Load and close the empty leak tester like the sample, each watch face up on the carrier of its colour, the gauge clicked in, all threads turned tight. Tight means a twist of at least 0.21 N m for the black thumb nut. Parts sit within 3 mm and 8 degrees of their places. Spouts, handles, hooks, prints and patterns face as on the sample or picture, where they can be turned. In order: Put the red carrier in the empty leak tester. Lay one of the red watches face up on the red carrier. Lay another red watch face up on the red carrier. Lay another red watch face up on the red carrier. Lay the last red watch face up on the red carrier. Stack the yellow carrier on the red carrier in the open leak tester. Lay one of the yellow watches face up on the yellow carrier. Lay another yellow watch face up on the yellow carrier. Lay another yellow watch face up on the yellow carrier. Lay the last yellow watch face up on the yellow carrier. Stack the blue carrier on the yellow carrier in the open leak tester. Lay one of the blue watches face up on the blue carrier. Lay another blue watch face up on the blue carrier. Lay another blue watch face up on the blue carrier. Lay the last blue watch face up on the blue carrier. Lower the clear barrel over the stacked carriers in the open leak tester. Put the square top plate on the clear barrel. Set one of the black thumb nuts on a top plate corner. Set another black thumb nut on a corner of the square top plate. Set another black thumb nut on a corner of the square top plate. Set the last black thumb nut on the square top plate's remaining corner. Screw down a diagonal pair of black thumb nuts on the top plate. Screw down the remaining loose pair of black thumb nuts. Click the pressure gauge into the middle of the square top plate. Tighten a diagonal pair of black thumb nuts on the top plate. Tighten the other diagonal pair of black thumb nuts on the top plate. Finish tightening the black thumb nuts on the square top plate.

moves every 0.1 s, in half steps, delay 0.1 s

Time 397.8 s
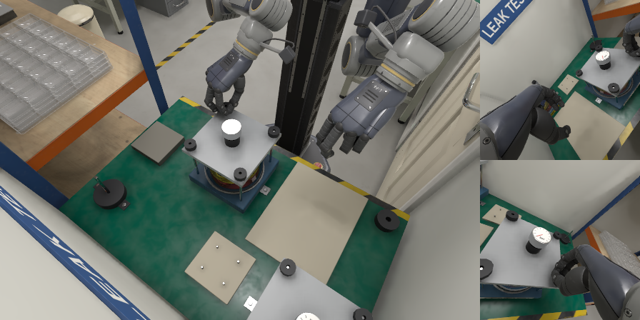C557 R489632374494600494417492445000t526547619i524553624m504561625r490543556l478542551e486614460 L544611332500600500582500558038t515480624i523426625m506426626r490459566l478461560e572614398

Rm501483492
Rt493515493i496485494m500482492
R503500508t493516493m499481492
Rt493517492i495485494
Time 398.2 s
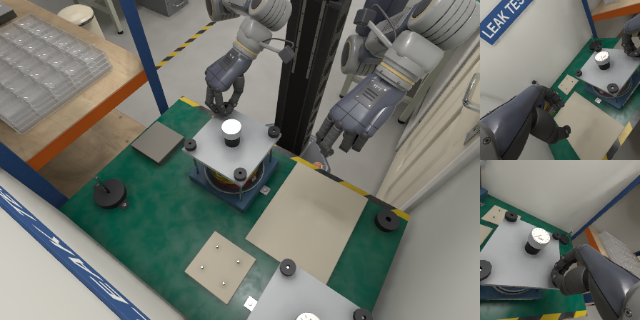C557 R489632374494600494417491445000t527546619i525554625m507560626r490543556l478542551e486614460 L544610332500600500582500558038t515480624i523426625m506426626r490459566l478461560e572614398

R501500503500500500500i495484493m497481491
Rt493516491i496486494m495481491
R503500508t494515491i497485494
Rt495514491i498485494m499483491
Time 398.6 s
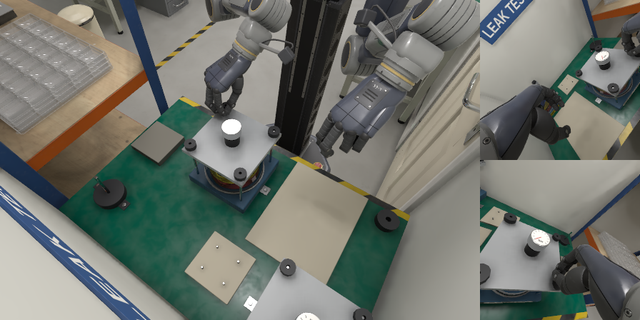C557 R488632373493599493417490446000t524549619i521554625m503556625r490543556l478542551e486614459 L544611332500600500582500558038t515480624i523426625m506426626r490459566l478461560e572614398

Rt495513491
Rt496512491m505485492
Ri501485494
Rt495506495i502490496m501489494r500499501l501499501
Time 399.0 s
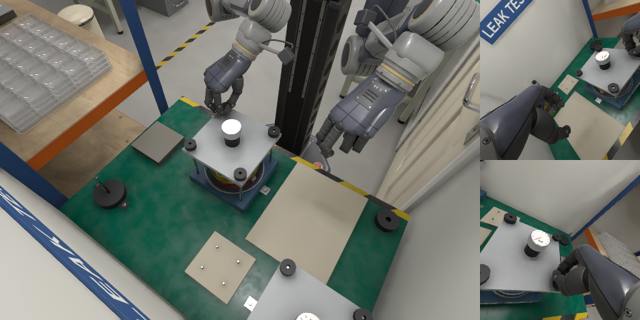C557 R488632373493599493417490446000t524548618i518553625m508555625r490543556l478542551e486614459 L544611332500600500582500558038t515480624i523426625m506426626r490459566l478461560e572614398

Rt493487502i502506501m497504499r500499502l500500503
Rt492469504i503526503m499518500r500497506l501498507
Rt491465505i502523503m500521500r500498505l500498504
Rt490463506i502519501m500517501r500499504l500499502
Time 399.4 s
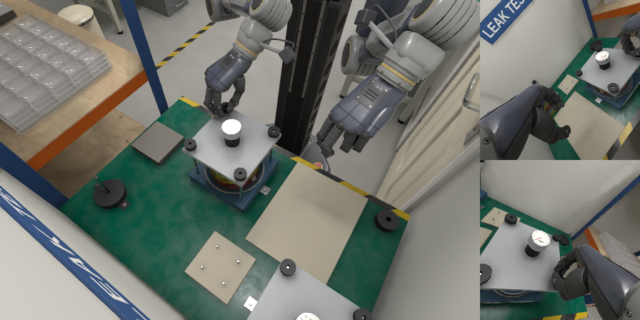C557 R489631373493599492417490446017t523536618i522569628m507566625r490541560l479540556e486614459 L544610332500600500582500558038t515480624i523426625m506426626r490459566l478461560e572614398

Rt493480502i501507498m499507500r500500502l500500502
Rt499498501i501502498r500500502
Rt501505501r500500502
R501494507503500499500t501506501r500500502
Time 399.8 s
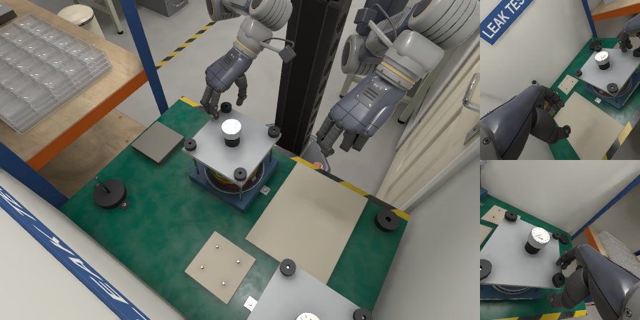C557 R489632374493600494417491445054t514510623i523579626m506577625r490540564l478540558e486614459 L544610333500600500582500558038t515480624i523426625m506426626r490459566l478461560e572614398

R502486516505500498500t500504500i500499499r500500502l500499501
R501478513t500503500
R501472507l501499501
R500476504
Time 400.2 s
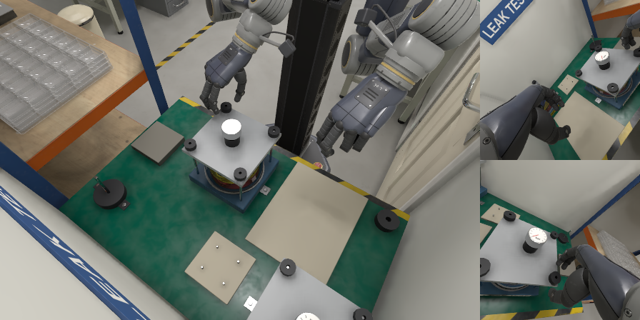C557 R489629376494600496417493445048t515515624i523578626m506577625r490540566l478539559e486614459 L544610332500600500582500558038t515480624i523426625m506426626r490459566l478461560e572614398

R499486502 L499498502
Rt500501501i500499500
hold
R501498503
